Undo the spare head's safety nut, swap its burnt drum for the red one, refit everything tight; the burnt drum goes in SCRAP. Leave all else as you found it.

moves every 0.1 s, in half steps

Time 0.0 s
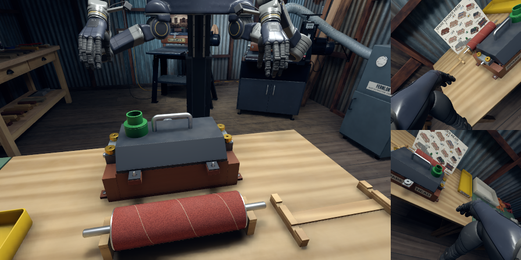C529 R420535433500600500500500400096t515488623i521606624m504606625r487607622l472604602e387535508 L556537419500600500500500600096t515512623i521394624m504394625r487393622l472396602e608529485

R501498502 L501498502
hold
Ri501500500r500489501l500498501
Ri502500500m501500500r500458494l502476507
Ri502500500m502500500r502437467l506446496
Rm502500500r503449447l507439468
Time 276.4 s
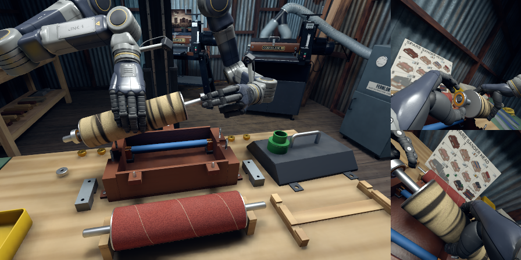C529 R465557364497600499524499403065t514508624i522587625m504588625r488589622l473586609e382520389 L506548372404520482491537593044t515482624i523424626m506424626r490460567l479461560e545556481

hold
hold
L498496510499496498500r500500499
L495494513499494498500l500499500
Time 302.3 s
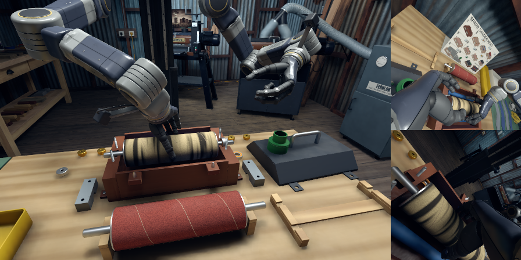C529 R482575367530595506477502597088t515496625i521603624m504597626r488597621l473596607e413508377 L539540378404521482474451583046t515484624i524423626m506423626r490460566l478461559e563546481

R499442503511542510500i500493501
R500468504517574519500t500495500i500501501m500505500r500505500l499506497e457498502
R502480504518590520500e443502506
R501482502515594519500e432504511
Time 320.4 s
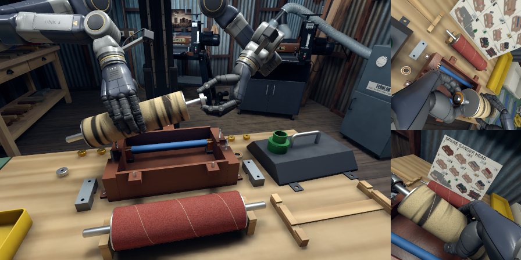C529 R465557364524597504521499402067t516508625i521591628m504588626r487589622l473589609e367507393 L506547372404522483472421554027t517475624i524433626m507434626r490457556l478458551e571540465

L504498505433514488500e453544565
L504498505440512490500
L503496503455510492500t498469489
L503496503473506494500
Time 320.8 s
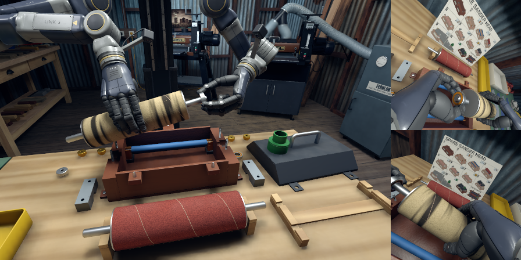C529 R465557364524597504522499402067t516508625i521591628m505588626r487589622l473589609e367507393 L506547372404523483474449582027t516475624i524433626m507434626r490457556l478458551e562548476

hold
hold
L502500504
L502500504503498501500
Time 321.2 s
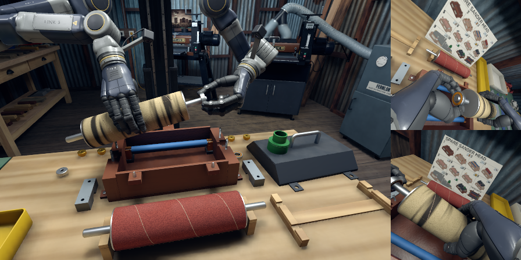C529 R465557364524597504522499402067t516508625i521591628m505588626r487589622l473589609e367507393 L506547372404523483473451583027t515475624i524433626m507433626r490457556l478458551e560548477

L502498505518496505500
L502498505536492508500
L503498503552488509500t502470489i497516495m499516493e551462453
L505498502562486511500
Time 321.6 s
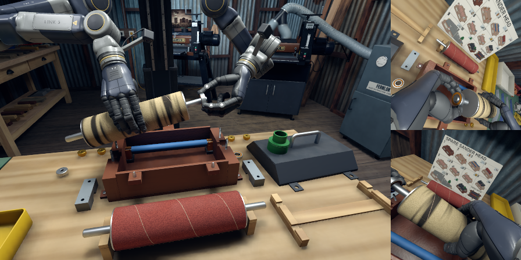C529 R465557364524597505522499402067t515508625i521591628m505588626r487589622l473589609e368507393 L506547372404522483472427563027t510474624i524434625m507432626r490457556l478458551e567544471

L506498504567484512500t507470490
L506498504567484512500e540450434
L504496505567484512500
L504496505569484513500t507470490
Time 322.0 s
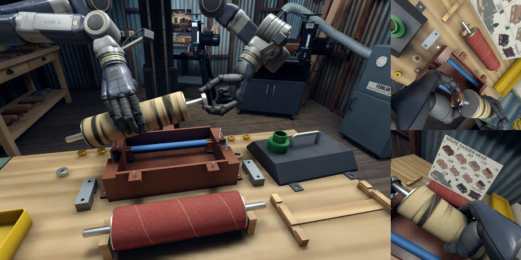C529 R465557364524597505522499402067t515508625i521591628m505588626r487589622l473589609e368507393 L507546372404522483475405516027t511475624i524434625m507432626r490457556l478458551e575534458

L504498505569484513500
L504498505567484513500e509462441
L504498505567484513500t507469489
L506496504568486511500
